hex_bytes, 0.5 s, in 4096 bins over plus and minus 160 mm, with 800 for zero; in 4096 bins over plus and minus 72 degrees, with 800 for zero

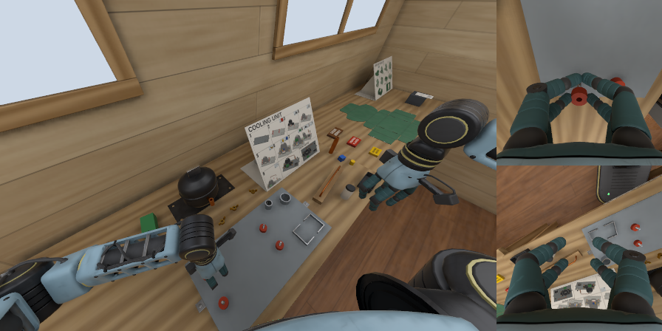R 335 369 240, 0 100 0, -96 0 -27, 36, tips 19 -26 131, 19 27 131, -19 25 131, -19 -26 131. L -107 555 121, -3 100 -3, 67 0 -74, 0, tips 19 10 127, 19 -4 125, -19 -18 130, -19 18 130. Base. Camera 619, 0 72 70, 100 0 0

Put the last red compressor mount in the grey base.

800800800800800800AC48008008008008008008008008008008008007E37FA834800800800FFF800800800800800800800800800800800800800800800
